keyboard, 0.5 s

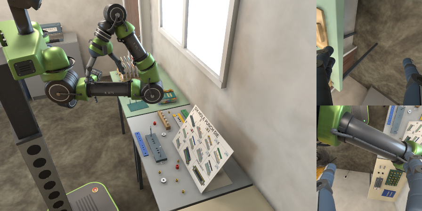R -224 447 861, -2 100 1, 84 1 55, 126, tips 0 -75 146, 12 74 147, -12 74 147. L -487 1076 1703, 29 88 38, -77 45 -45, 126, tips 0 75 145, 12 -74 147, -12 -74 147. Base. Camera 1935, -1 57 82, 100 2 0

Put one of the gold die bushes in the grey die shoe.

R> d11 f11 w22 i6 e10 j14 L> d25 r23 s46 i2 e18 l4
